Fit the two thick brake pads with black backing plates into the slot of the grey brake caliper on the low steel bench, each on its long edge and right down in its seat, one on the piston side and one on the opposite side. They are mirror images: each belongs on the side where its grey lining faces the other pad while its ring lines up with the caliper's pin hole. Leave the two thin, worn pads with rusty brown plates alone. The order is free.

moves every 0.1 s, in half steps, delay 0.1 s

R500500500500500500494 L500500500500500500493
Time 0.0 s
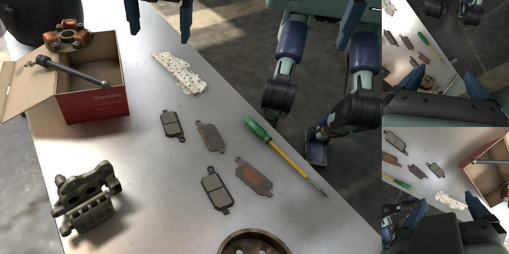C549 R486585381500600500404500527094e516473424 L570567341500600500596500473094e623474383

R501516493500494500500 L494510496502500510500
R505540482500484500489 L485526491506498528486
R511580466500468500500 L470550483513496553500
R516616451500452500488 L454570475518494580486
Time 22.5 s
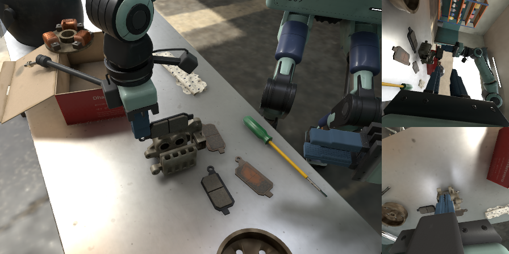C549 R480609336501600500460500592003e522516388 L551601325402500521500400500026e638545354

R500584500
R498568501
R500550500
R503530501
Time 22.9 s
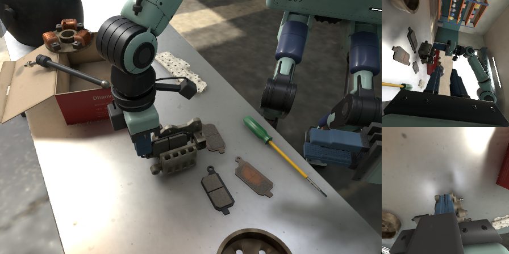C549 R479623336499600500460500592003e521526386 L551601325402500521500400500026e638545354

R505516502
hold
hold
hold
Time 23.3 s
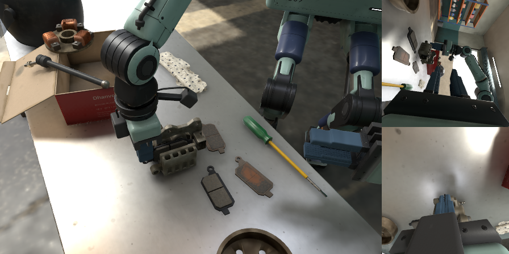C549 R480626337499600500460500592003e521529386 L551601325402500521500400500026e638545354

hold
R503500501
R503500503e506500495
R506500504498500496500
R508500503496502495500
R508502503485502491500
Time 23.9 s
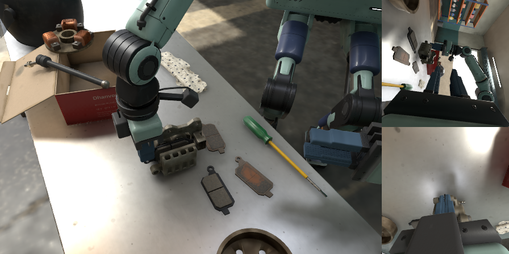C549 R481627337500600499460501592003e521528386 L551600325402500521500400500026e638545354

R506502504475500489500
R506500504468500486500 L500500500
R506500504465500485500
R505500502469500485500
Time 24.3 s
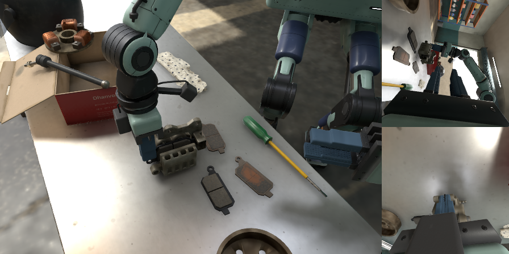C549 R481627337505599489461512591003e518523388 L551601325402500521500400500026e638546354

R504500500475500489500
R502500499484500494500
hold
hold
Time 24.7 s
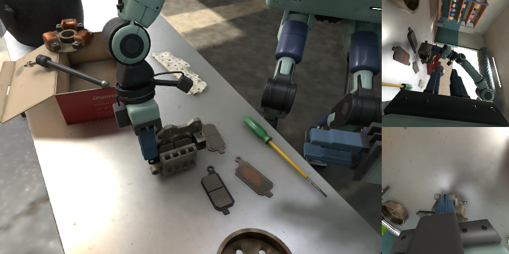C549 R482627338511596474463528588003e511519393 L551601325402500521500400500026e638546354

hold
hold
R500500500500500500510
R500500500500500500506
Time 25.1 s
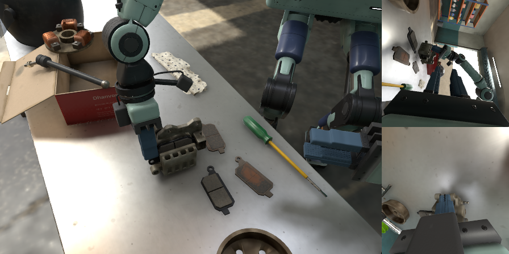C549 R482627338512595473463530588005e511519394 L551601325402500521500400500026e638546354

R498500501
R496498500
R491494500
R487482501
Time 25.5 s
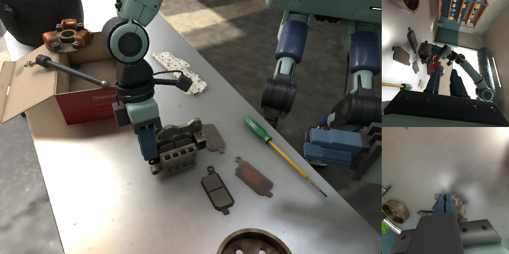C549 R482627338512595473463530588008e511519394 L551601325402500521500400500026e638546354

R484464503503500501500
R485438505516500506500
R491418504532498512500
R496410502543498518500
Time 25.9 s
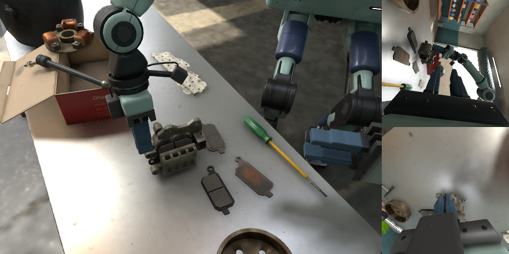C549 R479619338510597479462523590008e513514393 L551601325402500521500400500026e638546354

R500414500545498522500
R500440500534500518500
R502466499
hold
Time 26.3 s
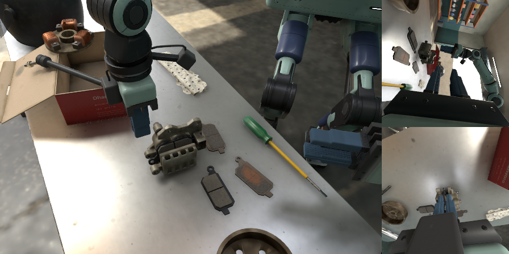C549 R479608338501600498460503592008e521512389 L551601325402500521500400500026e638546354

R501496502
hold
hold
hold
R515502493500518500505 L495500498500490500500
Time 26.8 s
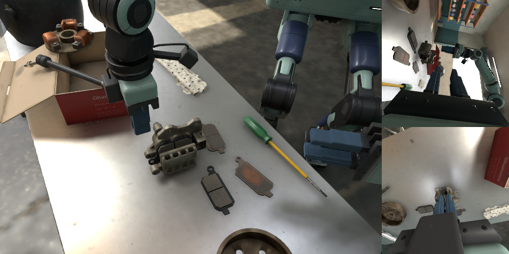C549 R479607338500600500460500592008e522512388 L551601325402500521500400500026e638546354

R532502488500540500516 L490500498499482498500
R556504477500570500500 L492500497
R573504472500594500511 L495500498500490500500
R586506466500608500500 L499500498500496500500
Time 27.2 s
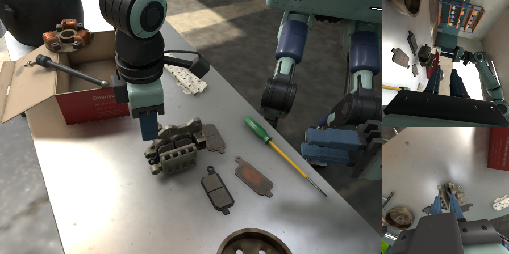C549 R486608336500600500490500600035e528511386 L549600325401500513500400500026e640543354

R590506466500616500512
R592506466500618500500
R592506466500618500510
R592506466500618500500e578510478
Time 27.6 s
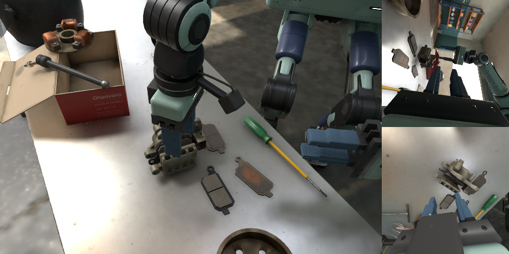C549 R499609331500600500544500590056e536511383 L549601325401500512500400500026e640543354

R588514467500612500503e576520479
R569540474500590500500
R548566481500564500500
R526580490
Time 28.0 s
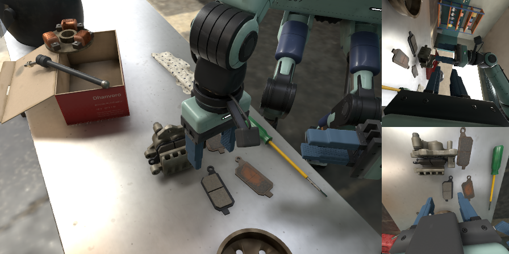C549 R512612326500600500586500551060e548514379 L549601325401500512500400500026e640543354

R512578497500516500500
R504554498
hold
hold
